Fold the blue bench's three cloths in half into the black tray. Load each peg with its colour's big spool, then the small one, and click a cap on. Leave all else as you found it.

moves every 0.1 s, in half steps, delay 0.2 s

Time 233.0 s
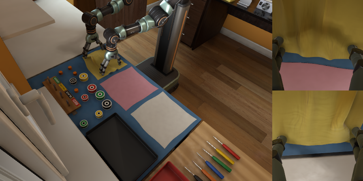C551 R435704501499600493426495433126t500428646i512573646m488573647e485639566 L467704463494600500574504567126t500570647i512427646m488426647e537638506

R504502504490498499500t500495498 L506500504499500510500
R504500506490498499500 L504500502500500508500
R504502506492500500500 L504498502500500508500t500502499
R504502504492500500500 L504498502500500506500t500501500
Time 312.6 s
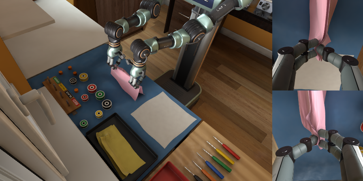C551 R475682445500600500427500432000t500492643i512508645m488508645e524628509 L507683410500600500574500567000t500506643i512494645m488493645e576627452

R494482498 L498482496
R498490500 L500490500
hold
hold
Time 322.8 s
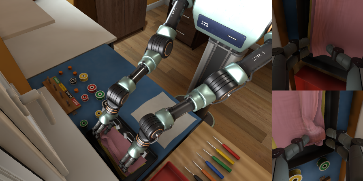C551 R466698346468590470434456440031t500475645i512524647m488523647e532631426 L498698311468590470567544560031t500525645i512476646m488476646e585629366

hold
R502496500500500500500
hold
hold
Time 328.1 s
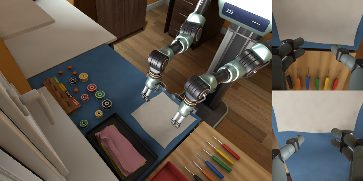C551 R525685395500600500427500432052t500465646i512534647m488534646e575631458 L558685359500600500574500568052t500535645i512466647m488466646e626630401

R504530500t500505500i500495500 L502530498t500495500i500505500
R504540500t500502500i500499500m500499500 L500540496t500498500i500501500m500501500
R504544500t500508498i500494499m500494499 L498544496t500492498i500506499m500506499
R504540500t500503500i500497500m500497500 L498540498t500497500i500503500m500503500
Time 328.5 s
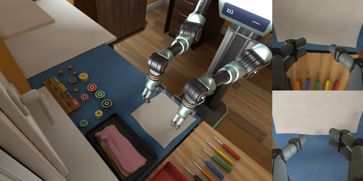C551 R526690395500600500427500432043t500470646i512529647m488530646e575632458 L558690359500600500574500568043t500530645i512471647m488471646e626630401

R504534500t500508498i500493499m500494499 L500534500t500491498i500507499m500507499
R504528500500502500500t500498501i500500501m500500501 L502528500t500501501i500500501m500499501
R502522500i500501500 L502524500t500502501m500499501
R502518502 L502520500
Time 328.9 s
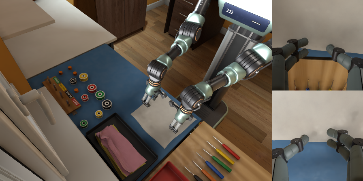C551 R526699395500600500426500432032t500476645i512525646m488525646e574631458 L558699358500600500574500568032t500524644i512475646m488475646e626628398

R502516504 L504518502i500499500
R502516504 L504514502
R502510502 L504512502
R502508502 L502506502
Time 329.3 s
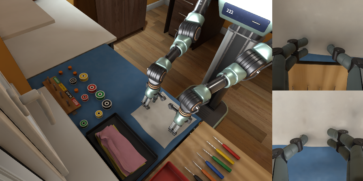C551 R526703394500600500426500433037t500472646i512526646m488527647e573630458 L558703358500600500574500568036t500527646i512474647m488474647e625627397

L502504502
R502502502
R502502502 Lm500499500
hold
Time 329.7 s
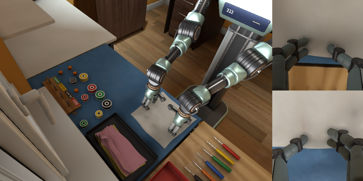C551 R526705394500600500426500433037t500472646i512526646m488526647e572629458 L557705357500600500574500568036t500528646i512474647m488474646e625625396

Rm500501500 Li500499500
Rt500501500
Rt500505500i500496500m500496500 Lt500495500i500504500m500503501
Li500505500m500504500
R500500500t500505500i500496500 L502502500t500494500
R500502500t500504500i500496500m500495500 L500502500t500499500i500501500m500501500
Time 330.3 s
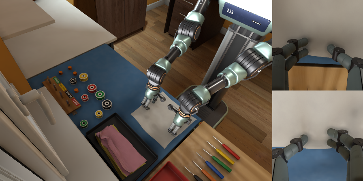C551 R526705394500600500426500433034t500474646i512525646m488526646e572629457 L557705357500600500574500568035t500527646i512475647m488474647e624625395

R498502500t500507498i500496499m500495499 L500502500t500486496i500508498m500510498
R498500500t500519493i500487496m500486496 L500502498t500475490i500517494m500518494
R500500500t500528487i500480492m500479492 L500502498t500470486i500521492m500522492
R502500500t500519492i500485495m500483495 Lt500507503i500496502m500498502
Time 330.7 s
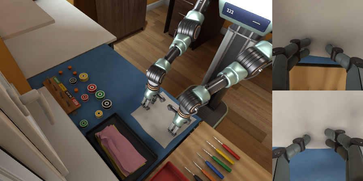C551 R525705394500600500426500433024t500480645i512520646m488522646e571627457 L557705357500600500574500568022t500520645i512481646m488479646e623622394

R502496502t500506498i500494499m500493498
Rt500497504i500500502m500501502 Li500487505m500488505
Rt500495504i500502502m500502502 Li500491503m500490503
Rt500494504i500503502m500503502 Lt500506502i500494502m500492502
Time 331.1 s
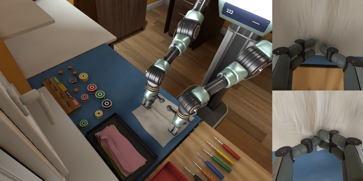C551 R525705393500600500426500433000t500496639i512509643m488509643e570626456 L556705356500600500574500568012t500515644i512485645m488486645e623620393

Rt500496503i500502502m500501502 L504498502t500506501i500495501
Lt500506501i500495501m500494501
Rt500500501i500499500 Lt500505501i500495501m500495501
Rt500502500i500498500m500499500 Lt500501500m500495501
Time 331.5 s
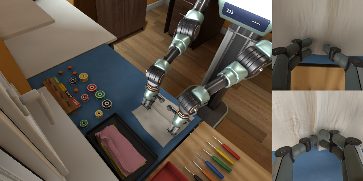C551 R525705393500600500426500433003t500491643i512511645m488511645e570626456 L556705356500600500574500568023t500521645i512481647m488481646e622620393

Lt500499500
Rt500505498i500495499m500495499 Lt500506500i500489500m500488501
Rt500514492i500488495m500488495 L506496502t500514500i500481500m500480501
Rt500523486i500481491m500480491 L506494504i500479500m500478501
Rt500524485i500480490m500480490 L506490506t500509500i500491500m500482500
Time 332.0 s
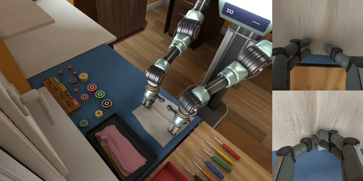C551 R525705393500600500426500433000t500493643i512508645m488509645e570626456 L556705356500600500574500568030t500524645i512476647m488476646e622620393

L505488508t500502500i500501500m500488499
L505484508t500499500i500505500m500503499
L507486508m500509500
L506488506m500510500
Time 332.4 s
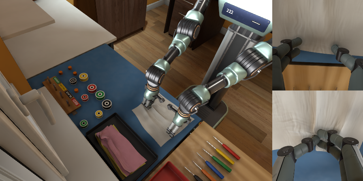C551 R525705393500600500426500433000t500495642i512507645m488506644e570626456 L557703357500600500574500568058t500535646i512464647m488456647e624624395

hold
L502494504i500501500
hold
hold
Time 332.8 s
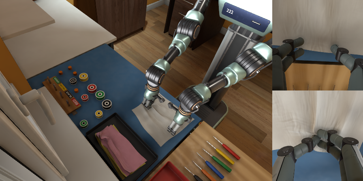C551 R525705393500600500426500433000t500495642i512507645m488506644e570626456 L557702358500600500574500568051t500534646i512466647m488466647e625627397

L504498502
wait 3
R504498504
hold
hold
R504494504
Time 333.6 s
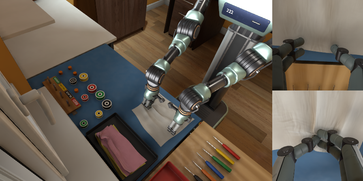C551 R525705393500600500426500433000t500495642i512507645m488506644e570627456 L557702358500600500574500568050t500534646i512467647m488467647e625627397

R504492502
R502488502
R502486504 L504498504
R502486504
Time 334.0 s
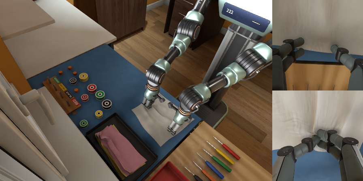C551 R525705393500600500426500433000t500496642i512507645m488506644e570627457 L557702358500600500574500568050t500534646i512467647m488467647e625627397

R502488502 L502500504
R502488502 L502502504
R502490502 L504502504
R502492502 L504502504
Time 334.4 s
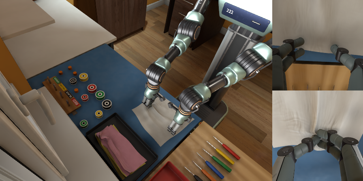C551 R525702394500600500426500433000t500496642i512507645m488506644e571628457 L557702358500600500574500568050t500534646i512467647m488467647e625627398

R504492502 L504504504
L502506502
R502494504 L502508502
L504506502
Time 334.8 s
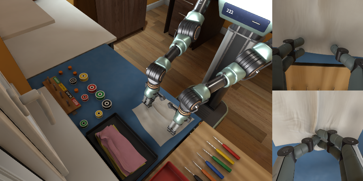C551 R525701393500600500426500433000t500496642i512507645m488506644e571628457 L557703359500600500574500568050t500534646i512467647m488467647e625627398

L504504502
hold
hold
hold
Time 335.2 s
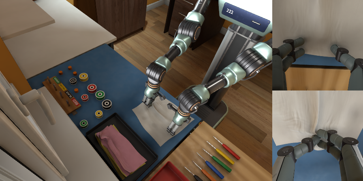C551 R525701394500600500426500433000t500496642i512507645m488506644e572629457 L557705359500600500574500568050t500534646i512467647m488467646e625626397

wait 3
R500498500
Lm500500501
hold
hold
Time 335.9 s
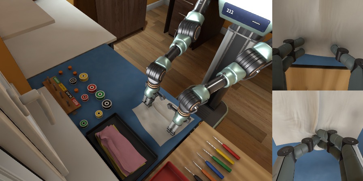C551 R525701394500600500426500433000t500496642i512507645m488506644e571628457 L557705359499600500574500568050t500534646i512467647m488467646e625626397

Lt500495500i500504500m500504500
Lt500488500i500512500m500512500
Lt500488500i500512500m500512500
L506502504500500498500t500488500i500512500m500513500
R504496502 L508502506t500493498i500505499m500507498
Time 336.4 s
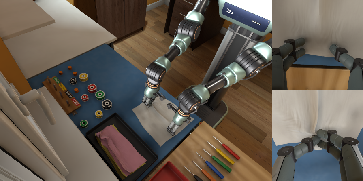C551 R525701393500600500426500433000t500496642i512507645m488506644e571628457 L557705359499600500574501568043t500530646i512471647m488469647e625626397

Lt500481493i500514496m500518495
Lt500472486i500522491m500526490
Lt500473486i500522491m500525491
Lt500485493i500514495m500515495
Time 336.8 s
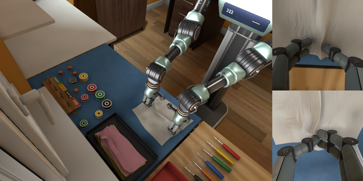C551 R525701393500600500426500433000t500496642i512507645m488506644e571628457 L557705359500600499574501568019t500517644i512483646m488478646e624626397

Lt500492497i500509497m500508498
Lt500497500i500505499m500504500
Lt500500502i500502500m500501501
Lt500502502i500501500m500500501
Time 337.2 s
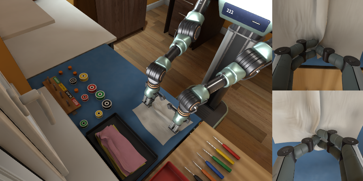C551 R525701393500600500426500433000t500496642i512507645m488506644e571628457 L557705359500600500574500568000t500505640i512491644m488490643e624626397

Lt500503503i500500501m500500501
Lt500504503m500500501
Lt500504503i500499501m500500501
hold
hold
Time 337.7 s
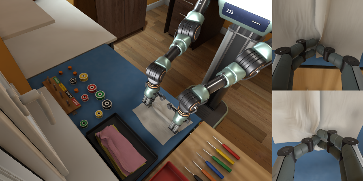C551 R525701393500600500426500433000t500496642i512507645m488506644e571628457 L557705359500600500574500568001t500507643i512490645m488488645e624626397

hold
Lt500495498i500505499m500505499
Lt500485492i500513495m500513495
Lt500475485i500521490m500520490
Lt500474483i500521489m500521489
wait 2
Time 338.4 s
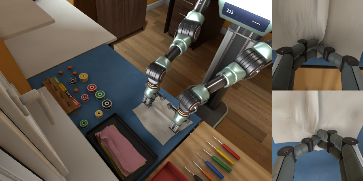C551 R525701393500600500426500433000t500496642i512507645m488506644e571628457 L557705359500600500574500568000t500508644i512492645m488492645e624626397

hold
Lt500475484
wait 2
L502496502
R502496502 L502492500
R502490502 L502484500m500519491
R502486504 L504476500m500518491
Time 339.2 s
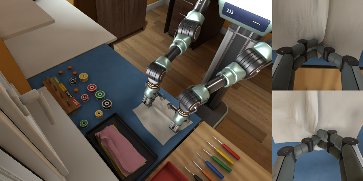C551 R525701393500600500426500433000t500496642i512507645m488506644e571628457 L557705359500600500574500568000t500507643i512492645m488492644e624626397

R502486504 L504472502
R502484504 L504470500
R502482502 L502472500
R500484502 L502474500
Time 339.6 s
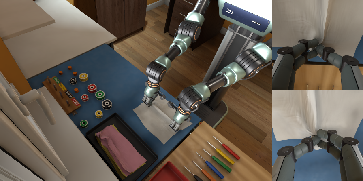C551 R525699393500600500426500433000t500496642i512507645m488506644e572629457 L557701359500600500574500568000t500506643i512494644m488493644e625628398

R500482502 L502472498
R500480504 L502472498
R502478502 L502472500
R502478502 L500472500
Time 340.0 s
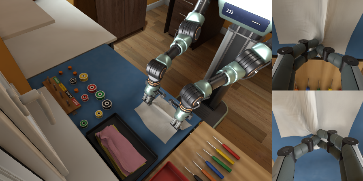C551 R525696393500600500426500433000t500496642i512507645m488506644e572629457 L557696359500600500574500568000t500506643i512494644m488493644e626629399

R500476502 L500474498
R498476502 L500474498
R498474500 L502472498
R498472500 L500472498
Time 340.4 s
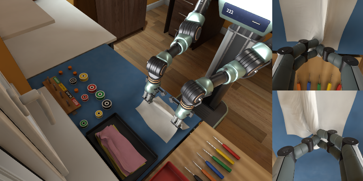C551 R525691393500600500426500433000t500496642i512507645m488506644e573629457 L557690358500600500574500568000t500506643i512494644m488493644e625628399

R500472500 L500474500
R498470500 L500472500
R498470500 L500472498
R498470500 L500474498
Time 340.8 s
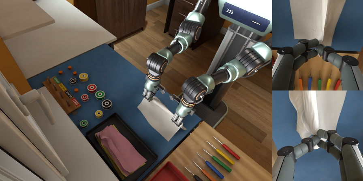C551 R524686393500600500426500433000t500496642i512507645m488506644e573628457 L556685358500600500574500568000t500506643i512494644m488493644e624627399

R498476500 L500480498
R500484500 L502488500
L502494500
hold
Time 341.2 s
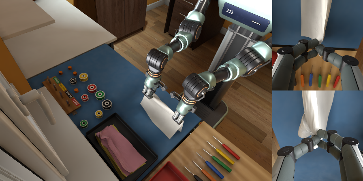C551 R523680392500600500426500433000t500496642i512507645m488506644e572627456 L556680357500600500574500568000t500506643i512494644m488493644e624626399

hold
hold
hold
hold
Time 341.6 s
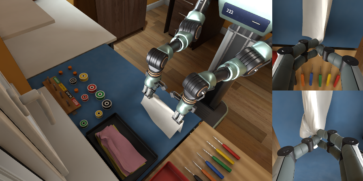C551 R523680392500600500426500433000t500496642i512507645m488506644e572627455 L555680357500600500574500568000t500506643i512494644m488493644e624626399

hold
hold
hold
hold
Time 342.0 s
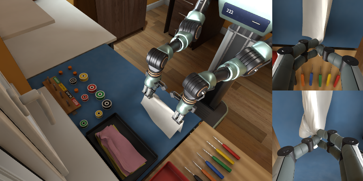C551 R523680392500600500426500433000t500496642i512507645m488506644e572627455 L555680357500600500574500568000t500506643i512494644m488493644e624626399

hold
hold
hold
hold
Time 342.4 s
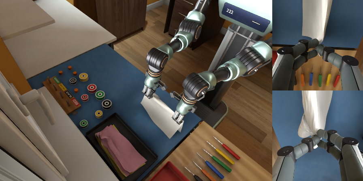C551 R523680392500600500426500433000t500496642i512507645m488506644e572627455 L555680357500600500574500568000t500506643i512494644m488493644e624626399

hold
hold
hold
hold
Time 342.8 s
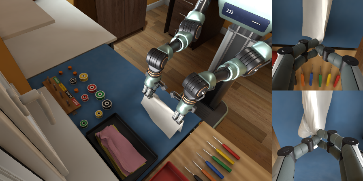C551 R523680392500600500426500433000t500496642i512507645m488506644e572627455 L555680357500600500574500568000t500506643i512494644m488493644e624626399

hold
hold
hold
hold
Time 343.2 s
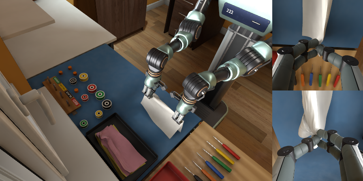C551 R523680392500600500426500433000t500496642i512507645m488506644e572627455 L555680357500600500574500568000t500506643i512494644m488493644e624626399

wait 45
R502494504 L504494502
R502492504 L504490502
R502486502 L502486502
R502482502 L502484500
R500484502 L504484500
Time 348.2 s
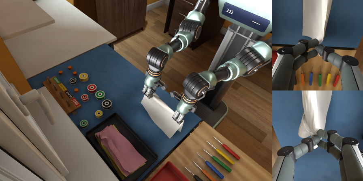C551 R523679392500600500426500433000t500496642i512507645m488506644e572627456 L556679357500600500574500568000t500506643i512494644m488493644e624626399

R500490502 L504488500
hold
hold
hold
